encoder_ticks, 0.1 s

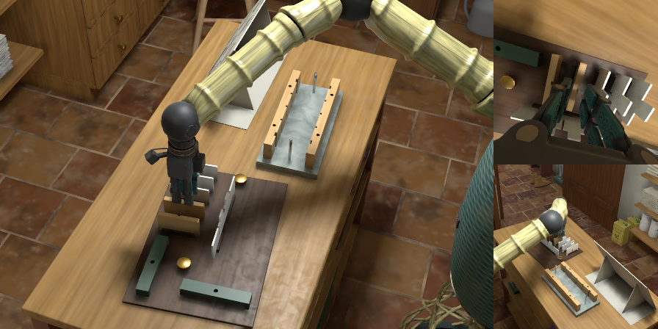R joints 117 9 54 79 124 68 50, 828 83 95, 1 0 -100, 9 -100 0, 26. Torso joints 526. Camera 345 1178 1415, 20 -67 -72, -95 -31 2
3375,2147,2667,2950,3458,2819,2616,26,526

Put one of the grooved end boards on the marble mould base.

3370,2144,2665,2946,3457,2817,2616,26,526
